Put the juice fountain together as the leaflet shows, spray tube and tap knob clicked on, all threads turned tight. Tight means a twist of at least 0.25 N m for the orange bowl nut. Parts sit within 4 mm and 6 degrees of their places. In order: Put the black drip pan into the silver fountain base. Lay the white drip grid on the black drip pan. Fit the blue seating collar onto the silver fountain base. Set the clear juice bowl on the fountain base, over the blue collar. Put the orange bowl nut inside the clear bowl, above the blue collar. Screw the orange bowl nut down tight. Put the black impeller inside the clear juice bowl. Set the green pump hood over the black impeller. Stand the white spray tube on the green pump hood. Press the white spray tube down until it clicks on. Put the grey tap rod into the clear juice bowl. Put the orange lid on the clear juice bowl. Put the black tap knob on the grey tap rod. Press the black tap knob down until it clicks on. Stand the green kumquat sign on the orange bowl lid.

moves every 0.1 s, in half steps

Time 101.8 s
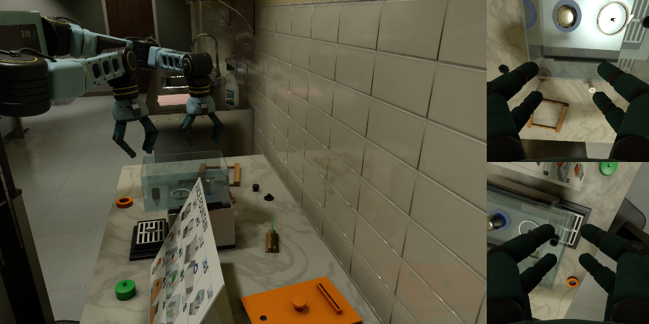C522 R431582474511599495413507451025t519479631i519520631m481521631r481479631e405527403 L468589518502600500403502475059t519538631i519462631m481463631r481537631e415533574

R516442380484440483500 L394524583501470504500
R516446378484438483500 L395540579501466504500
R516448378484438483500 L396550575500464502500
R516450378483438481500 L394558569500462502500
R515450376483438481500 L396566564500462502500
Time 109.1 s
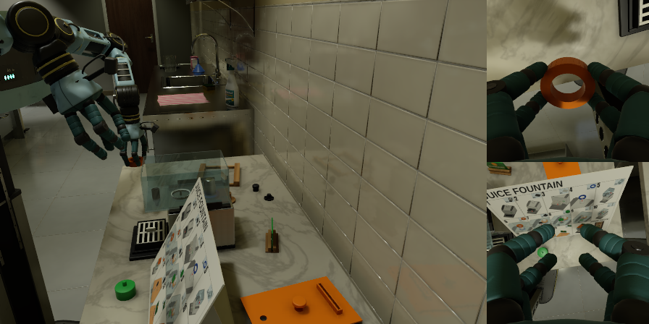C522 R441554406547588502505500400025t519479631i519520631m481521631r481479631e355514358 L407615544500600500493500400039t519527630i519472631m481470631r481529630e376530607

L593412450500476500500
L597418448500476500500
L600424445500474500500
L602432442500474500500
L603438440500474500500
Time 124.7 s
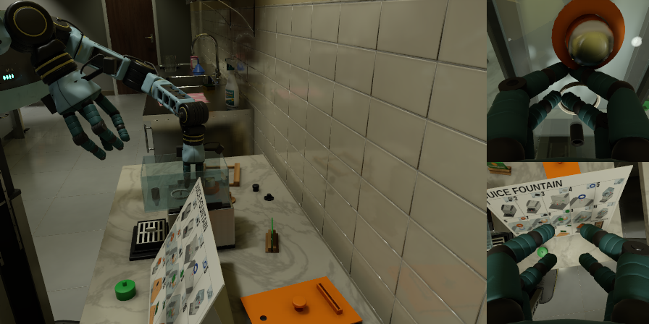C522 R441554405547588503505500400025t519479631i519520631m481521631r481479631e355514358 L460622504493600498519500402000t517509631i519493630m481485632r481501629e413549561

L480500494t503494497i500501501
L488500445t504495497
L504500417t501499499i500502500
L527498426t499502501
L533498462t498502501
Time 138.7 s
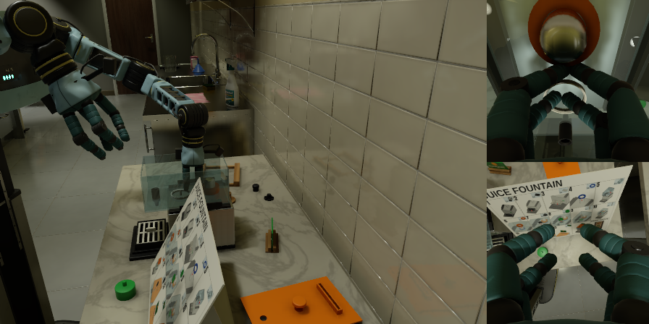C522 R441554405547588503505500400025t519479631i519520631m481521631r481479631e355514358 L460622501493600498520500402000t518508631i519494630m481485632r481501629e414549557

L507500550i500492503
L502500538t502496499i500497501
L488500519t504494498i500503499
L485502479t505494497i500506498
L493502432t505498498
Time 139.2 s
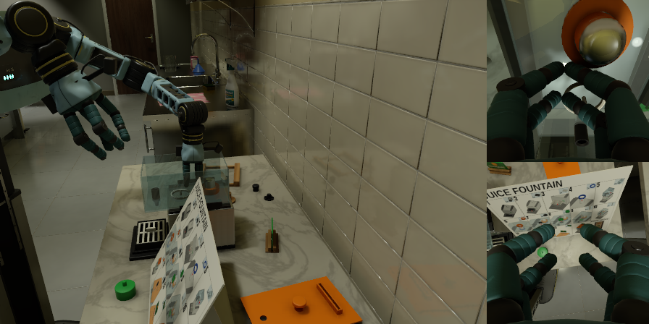C522 R441554405547588502505500400025t519479631i519520631m481521631r481479631e355514358 L459622506493600498520500402000t520503629i519489632m481485632r481501629e412549562

L510498416t502502500
L533496435t500508503
L531498473t496508504
L510498508t496503502i500504499
L495498532t498499500i500504498
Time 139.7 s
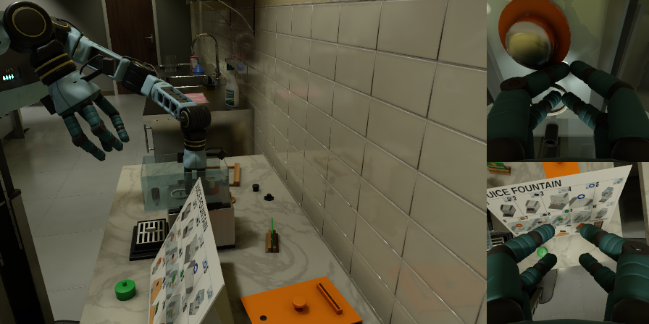C522 R441554404547588503505500400025t519479631i519520631m481521631r481479631e354514358 L462622494493600499520500402000t519510632i519495630m481485632r481501629e415549550

L488500546i500501499
L489502552t500497499i500496501
L493502553i500491503
L499500551i500487504
L507500552t500497499i500486505
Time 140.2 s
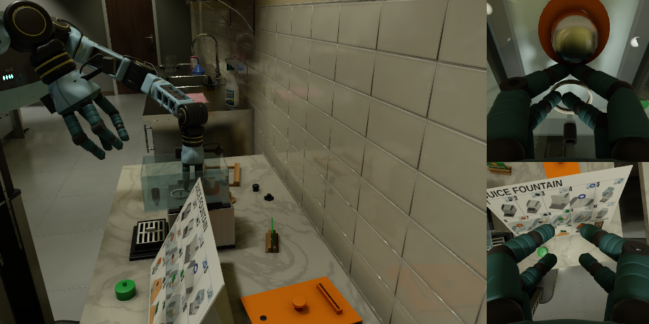C522 R440554405547588503505500400025t519479631i519520631m481521631r481479631e355514358 L460622502493600498519500402001t518509632i519492630m481485632r481501629e413549559

L503500540t501495498i500491503
L487500517t503494497i500503500
L483500477t504496497i500508498
L491502430t504499498i500508497
L510498416t501503501i500506498
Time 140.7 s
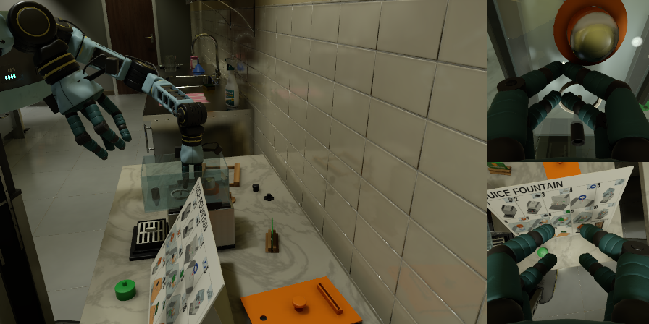C522 R441554406546589502505500400025t519479631i519520631m481521631r481479631e355514358 L459622505493600498520500402000t520502628i519489632m481485632r481501629e413549560

L533496435t499509504
L531498473t498504503
L510498508t498501501
L495498534i500502499
L488500546i500500499
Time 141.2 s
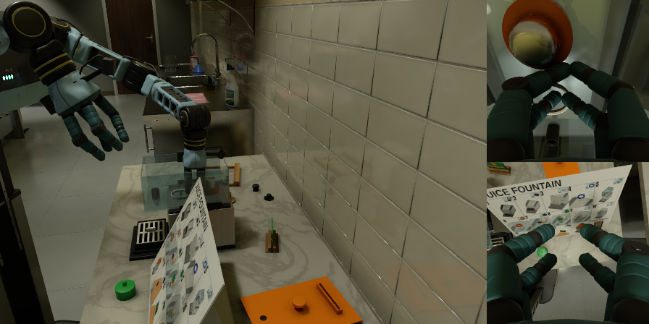C522 R441554405547588503505500400025t519479631i519520631m481521631r481479631e354514358 L462621495493600498519500402000t519509631i519497629m481485632r481501629e415549552

L489502552i500496501
L493502553i500492502
L499500551i500491503
L507500552t500497499i500490503
L502500538t501496499i500496502
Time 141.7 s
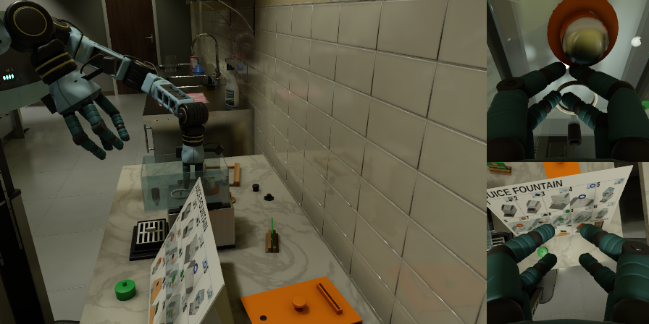C522 R441554405547588503505500400025t519479631i519520631m481521631r481479631e355514358 L460622504493600498519500402003t517508631i519489631m481485632r481501629e413549560

L487500517t503494498i500503500e490508519
L483500477t504496499i500506499
L491500432t504499499i500506498
L512498417t501503501
L533498435t499506502
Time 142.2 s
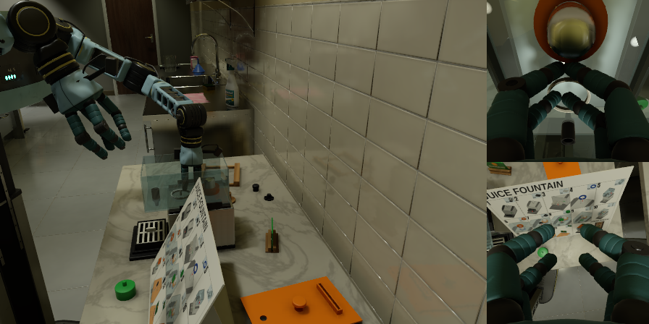C522 R441554406547588502505500400025t519479631i519520631m481521631r481479631e354514358 L459622499493600498520500402000t521504630i519490631m481485632r481501629e414550556

L531498473t498503501
L510498508t498501500i500503499
L495498532i500503499
L488500546i500502499
L489502552i500498501
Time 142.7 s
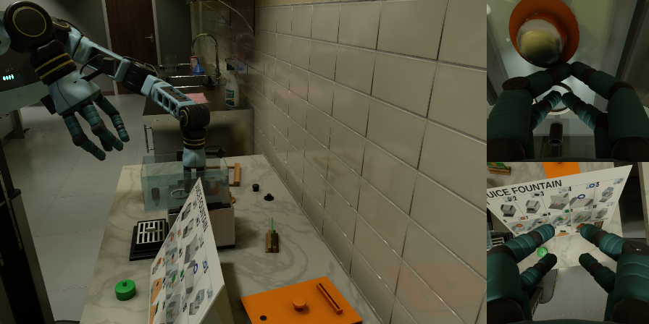C522 R441554405547588503505500400025t519479631i519520631m481521631r481479631e354514358 L461621496493600498519500402000t519509631i519497629m481485632r481501629e414549553

L493502553i500494502
L499500551i500492502
L507500552i500491503
L503500540t501496499i500492502
L488500519t503495499i500501500
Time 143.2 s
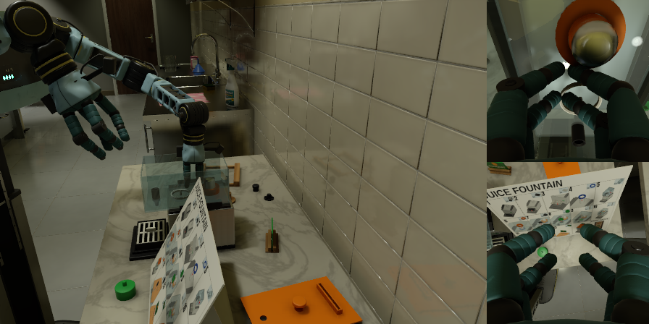C522 R441554405547588503505500400025t519479631i519520631m481521631r481479631e355514358 L460622506493600498519500402002t517506630i519488632m481485632r481501629e413549561

L483500477t504496500i500505499
L491500432t504499500i500506498
L510498418t501503501
L533498435t499507502
L531498473t498503501
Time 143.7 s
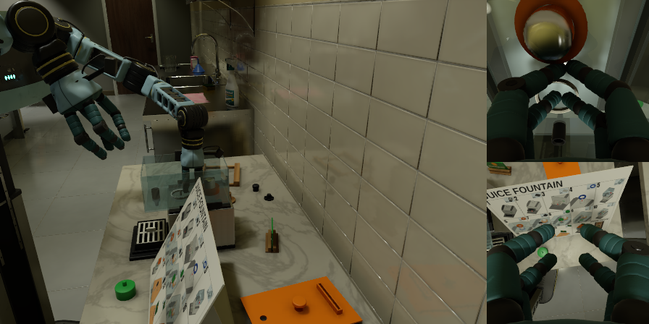C522 R441554406547588502505500400025t519479631i519520631m481521631r481479631e354514358 L460622497493600498520500402000t521505630i519491631m481485632r481501629e415550552

L510498508t498501500i500503499
L493498532t499499499i500503499
L488500546i500502500
L489502550i500498502
L493502553i500493503
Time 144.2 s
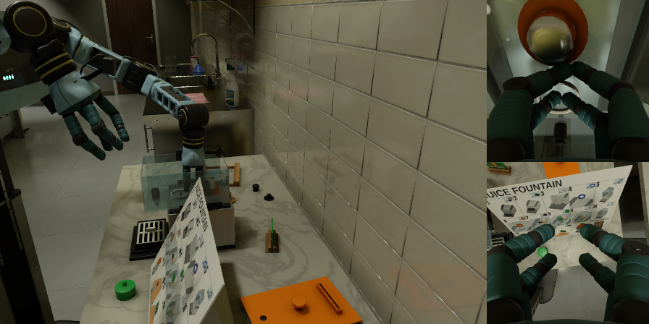C522 R441554405547588503505500400025t519479631i519520631m481521631r481479631e355514358 L460621498493600498519500402000t519510631i519497629m481485632r481501629e414549555

L500502553i500490504
L508502554i500488504
L503500540t501495499i500492502
L487500517t502494498i500501499
L481500488t504496499i500506498
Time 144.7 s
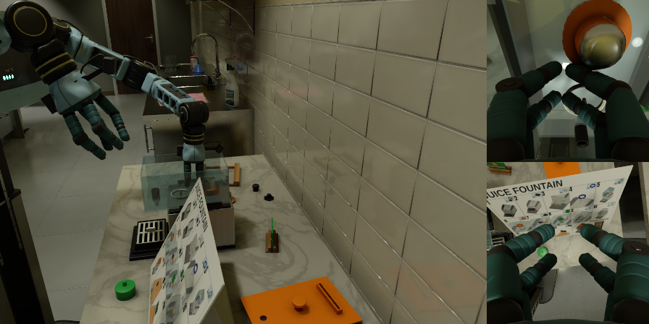C522 R441554405547588503506500400025t519479631i519520631m481521631r481479631e355514358 L460622507493600498520500402002t518504630i519487633m481485632r481501629e412549562

L483500463t503499500i500507498
L492498457t500502501i500505498
L497496470t498505502
Lt498503501
hold
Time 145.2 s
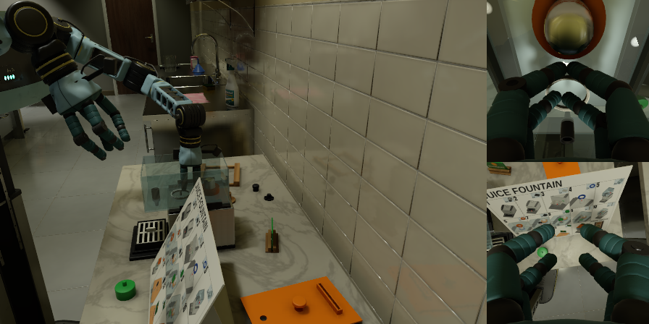C522 R441554405547588503505500400025t519479631i519520631m481521631r481479631e354514358 L458622500493600499520500402000t519507631i519492631m481485632r481501629e413550558

hold
hold
hold
L501500479
L508500461502500500500
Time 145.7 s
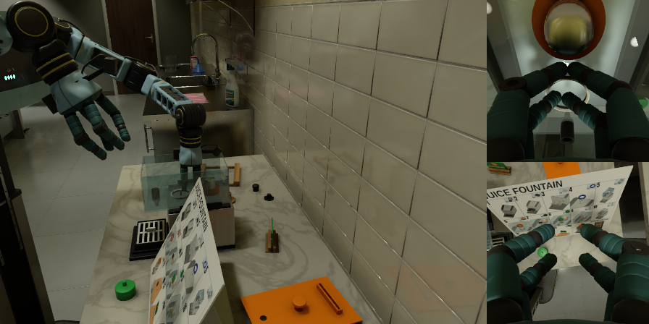C522 R441554405547588502505500400025t519479631i519520631m481521631r481479631e354514358 L458622500493600498520500402000t519507631i519492631m481485632r481501629e413550557

L524498462
L534498478
L521498501
L501498522i500502500
L491500541
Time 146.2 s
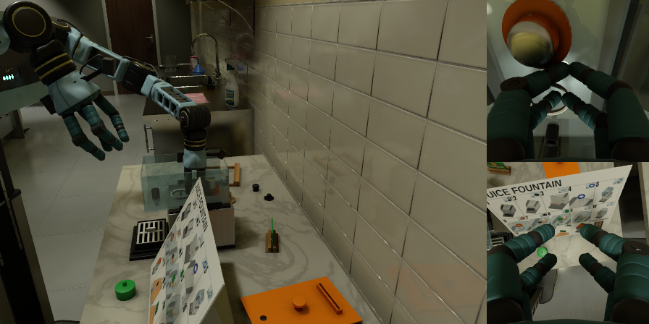C522 R441554405547588503505500400025t519479631i519520631m481521631r481479631e354514358 L462621495493600499519501402000t519508631i519496629m481485632r481501629e415549551

L489502550i500498501
L491502553i500494502
L495502552i500491503
L505500550i500490503
L508500545t501496498
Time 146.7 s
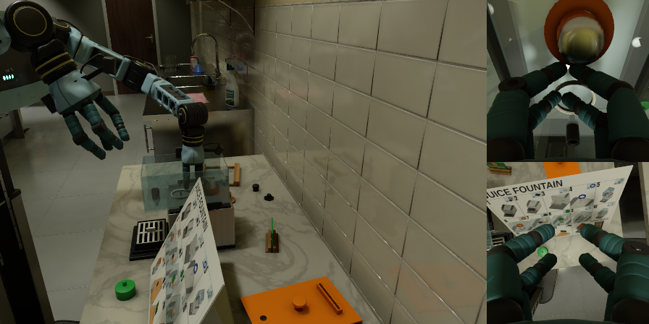C522 R441554405547588503505500400025t519479631i519520631m481521631r481479631e355514358 L460622504493600499519500402003t517509631i519490632m481485632r481501629e413549559

L496500528t502495497i500501499
L482500500t504496497i500505498
L485500452t504500499i500506498
L498498418t501502501
L521496421t499505503i500504499
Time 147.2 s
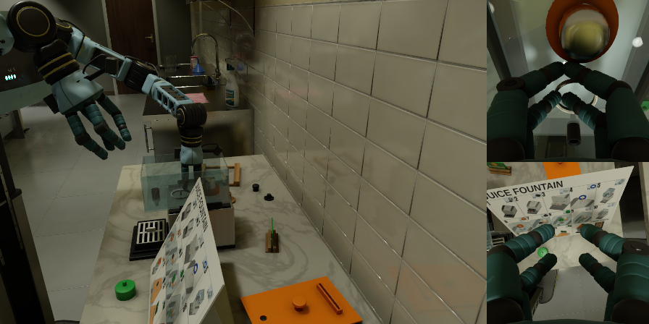C522 R441554406546589502505500400025t519479631i519520631m481521631r481479631e354514358 L459622503493600499520501402000t521503628i519490631m481485632r481501629e414549558

L536498451t497508505
L523498491t498503502
L503498522t499500500i500503499
L489500541t500497499
L487502550t500497499i500496502
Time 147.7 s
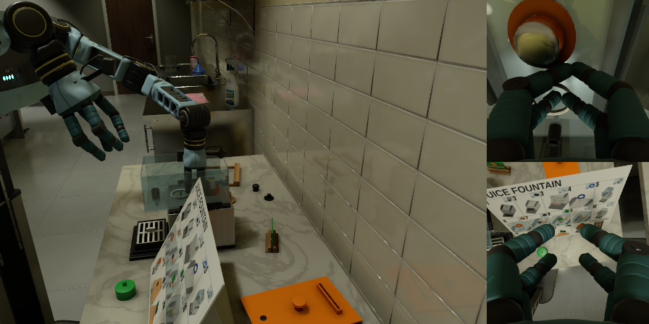C522 R441554405547588503505500400025t519479631i519520631m481521631r481479631e354514358 L461621496493600499519501402000t518510632i519498628m481485632r481501629e415549552

L489502552i500491504
L496502554i500486505
L504502552i500484505
L507502548t501497498i500486503
L494502530500498500500t503495497i500500499
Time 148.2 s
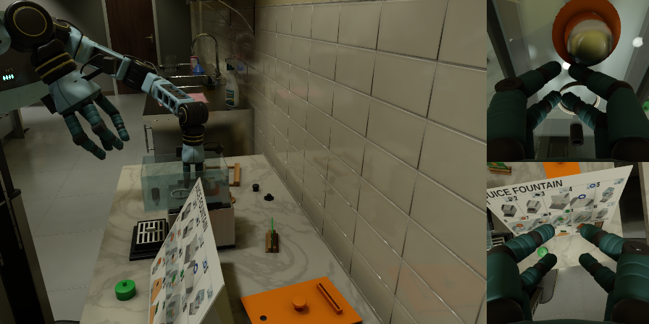C522 R441554405547588503505500400025t519479631i519520631m481521631r481479631e355514358 L460622505493600499519501402007t517507631i519484633m481485632r481501629e413549561

L482500500t504496497i500508498
L485500452t505498498i500510497
L500498418t502501500i500508498
L522496423t499505503
L537498453t496510506
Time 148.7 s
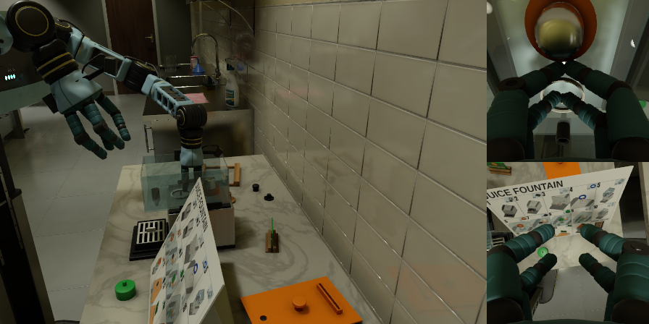C522 R441554406547588502505500400025t519479631i519520631m481521631r481479631e354514358 L459622499493600499520500402000t521503628i519490631m481485632r481501629e415549554

L523500491t497504503
L502498520t499500500i500503499
L488498539t500497498i500501499e490508537
L484500549i500497501
L489502552i500492503
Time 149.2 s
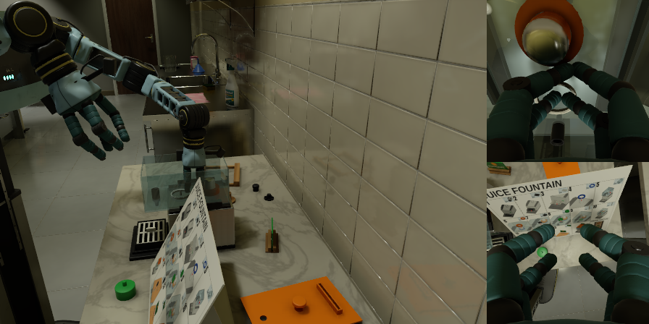C522 R441554405547588503505500400025t519479631i519520631m481521631r481479631e354514358 L461621497493600499520500402000t518510632i519499628m481485632r481501629e414549554

L496502554i500487505
L504504552i500484505
L507502548t501496499i500484505
L494500530t502494498i500497501
L482500502t504494498i500507498
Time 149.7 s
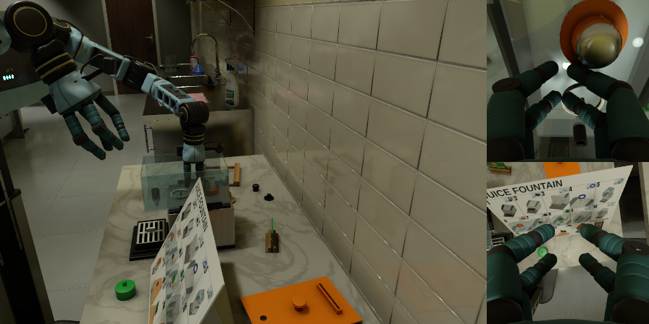C522 R441554405547588503505500400025t519479631i519520631m481521631r481479631e355514358 L460622506493600499520500402007t518505630i519482633m481485632r481501629e413549561

L486500454t505497499i500511497
L498500418t501501501
L522498423t498505502
L536498451t496510503i500505498
L523498491t498504501
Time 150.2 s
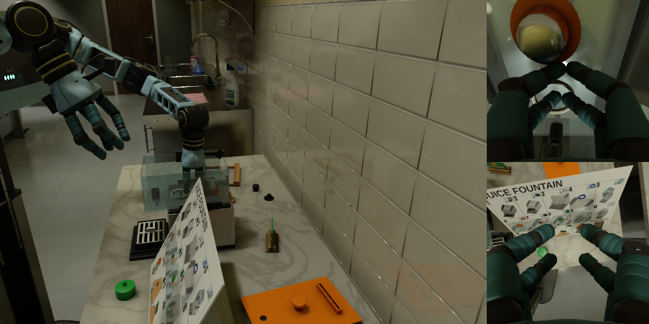C522 R441554405547588502505500400025t519479631i519520631m481521631r481479631e354514358 L461622496493600499520501402000t520505630i519490632m481485632r481501629e415549551

L502498520t499500500i500505498
L489500541i500503499
L486500548t501498499i500501500
L489502552i500495502
L496502554i500490504
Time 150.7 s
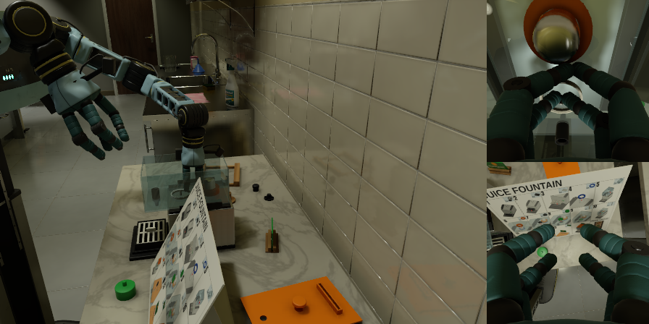C522 R440554405547588503505500400025t519479631i519520631m481521631r481479631e354514358 L460621499493600499520500402000t519510632i519498628m481485632r481501629e414549556

L504502554i500486505
L507502550t500495499i500485505
L494500530t501494499i500494502
L482500502t503492498i500504499
L485500452t504495498i500508497
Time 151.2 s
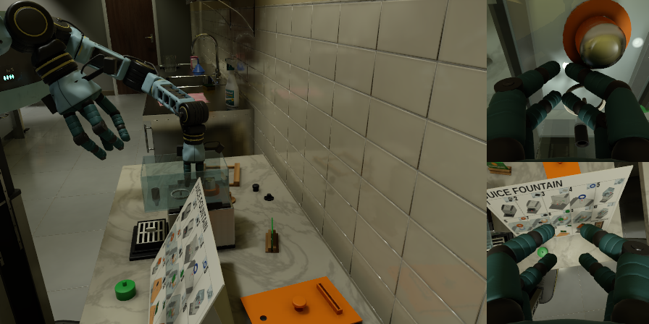C522 R441554405547588503505500400025t519479631i519520631m481521631r481479631e355514358 L459622506493600499520500402002t519504630i519485633m481485632r481501629e412549562

L498500418t501500500i500508497
L522498423t499504501
L535498453t498505501
L521498493
L501498522i500505498
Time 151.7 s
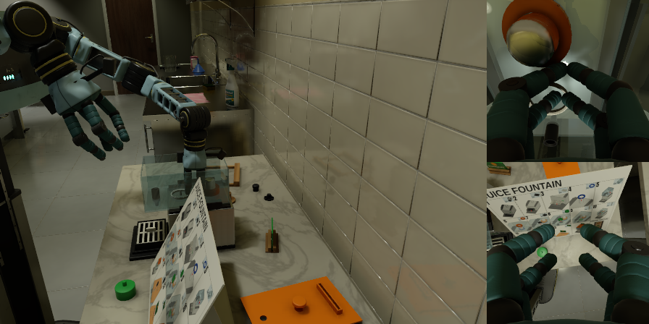C522 R441554405547588503505500400025t519479631i519520631m481521631r481479631e354514358 L462622494493600499520501402000t519507630i519493630m481485632r481501629e415549549

L491500541i500504499
L489502550t500499500
L491502553i500498501
L496502554i500494502
L504502554i500490503
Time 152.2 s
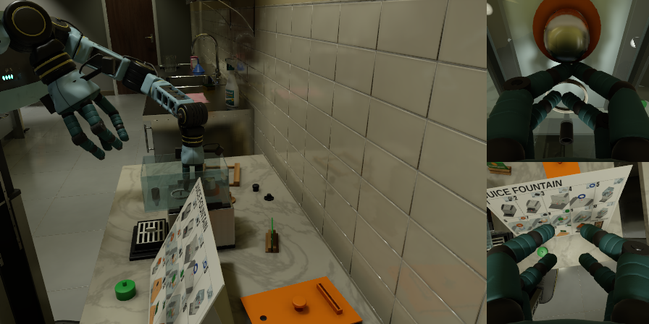C522 R440554405547588503505500400025t519479631i519520631m481521631r481479631e355514358 L460621501494600499520500402000t518510631i519498628m481485632r481501629e414549558

L507506552i500486505
L495504532t502493498i500495502
L481502508t504490497i500502500
L481500478t505489496i500506498
L488498457t502497498
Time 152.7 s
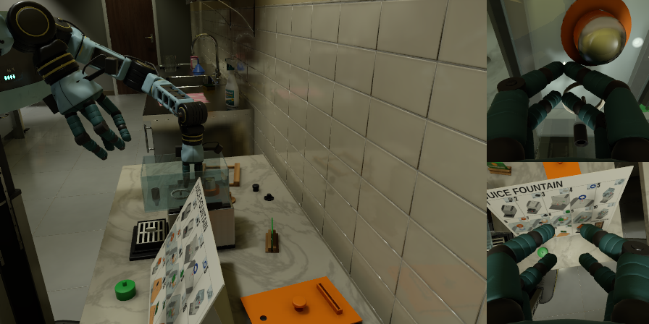C522 R441554406546589502506500400025t519479631i519520631m481521631r481479631e355514358 L459622505493600499520500402000t520502629i519489632m481485632r481501629e412549562

L496498462t499503501
Lt498504501
Lt498503501
hold
hold
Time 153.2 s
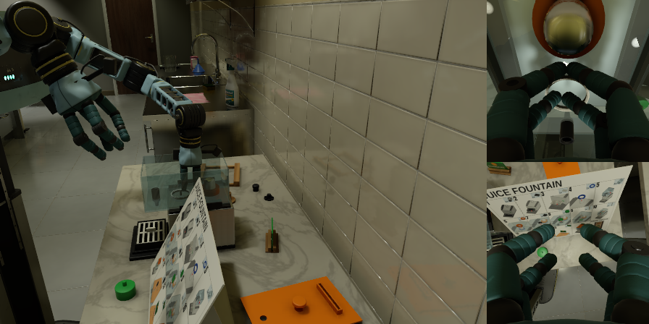C522 R441554405547588503505500400025t519479631i519520631m481521631r481479631e354514358 L458622500493600499520501402000t519506630i519491631m481485632r481501629e413550558

L502498481t500501500
L510498461i500502499
L524498460
L534498476
L521498501498500498500
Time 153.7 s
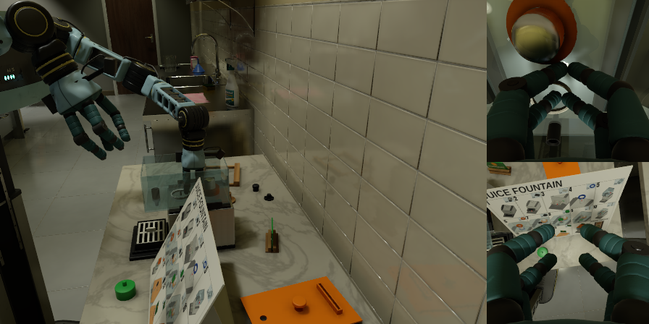C522 R441554405547588502505500400025t519479631i519520631m481521631r481479631e354514358 L462622495493600499520501402000t519507630i519492631m481485632r481501629e415549550

L501498522i500502499
L488500539i500501500
L486502548500500500500i500498501
L489502552i500494503
L495504552i500489504
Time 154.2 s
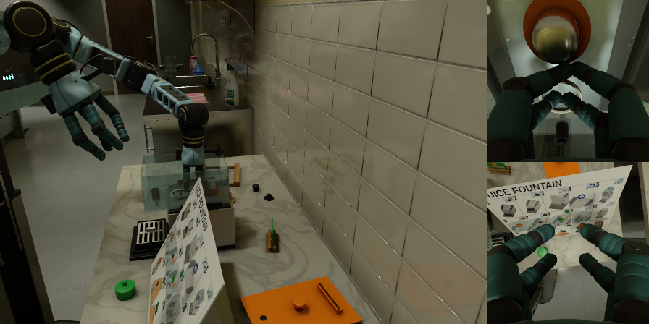C522 R441554405547588503505500400025t519479631i519520631m481521631r481479631e355514358 L460621499494600498519499402000t519510631i519498628m481485632r481501629e414549556

L504506554i500485506
L505506550t500495499i500484505
L493508534t501489498i500491503
L480510511t503482495i500504499
L488510464t504478492i500509497
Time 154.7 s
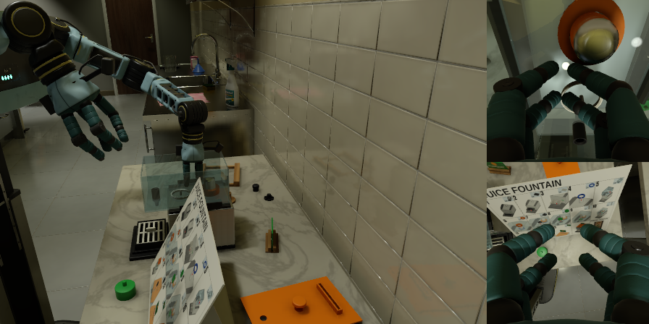C522 R441554405547588503505500400025t519479631i519520631m481521631r481479631e355514358 L459621506494600498519500402004t518503630i519484634m481485632r481501629e413549562

L501502422t502493497i500510497
L521496421t500505501
L532494450t499510503i500508497
L520498489t499510503
L502498520t499505502i500509496
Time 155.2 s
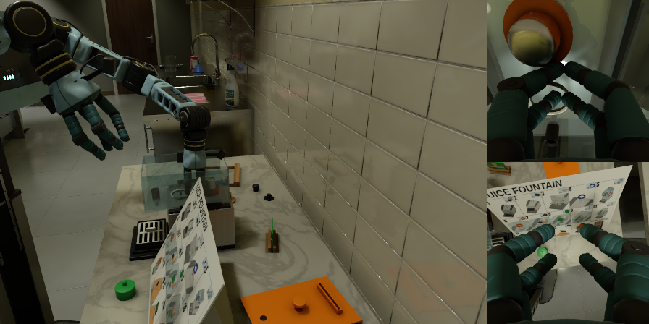C522 R441554405547588503505500400025t519479631i519520631m481521631r481479631e354514358 L462622494493600499520500402000t519505630i519490632m481485632r481501629e415549550

L493500541i500511495
L490500547i500510494
L491500551t500498499i500504498e487506542
L493500553i500497501
L502502555i500489505
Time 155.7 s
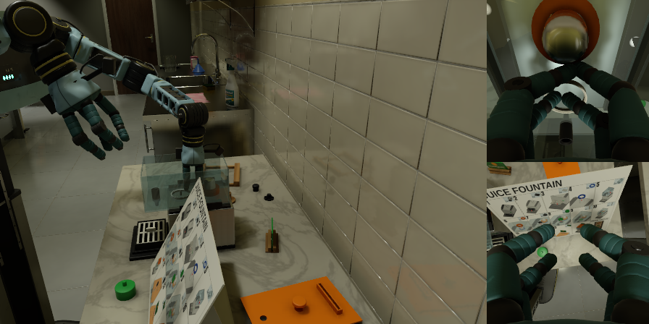C522 R441554405547588503505500400025t519479631i519520631m481521631r481479631e355514358 L460621501493600498520500402000t519512632i519501626m481485632r481501629e413549558

L507502550i500486507
L495502534t501489496i500485506
L482504510t503479491i500492503
L489504468t504470485i500502499
L501502424t502486493i500507498
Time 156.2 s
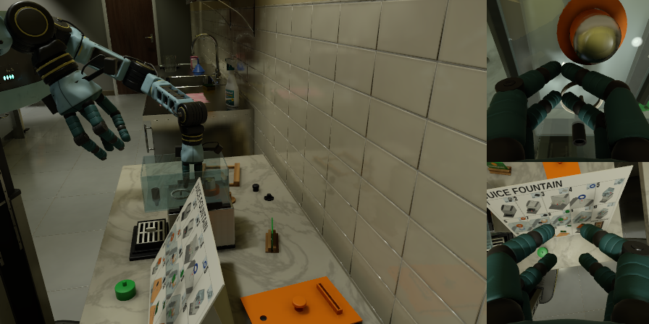C522 R441554406546589502506500400025t519479631i519520631m481521631r481479631e355514358 L459622504493600498520500402000t520497626i519486633m481485632r481501629e412550561

L522498423t500504502i500508497
L532496450t499510506
L520496489t498512506
L502498520i500511496
L495500540t499504501i500514494
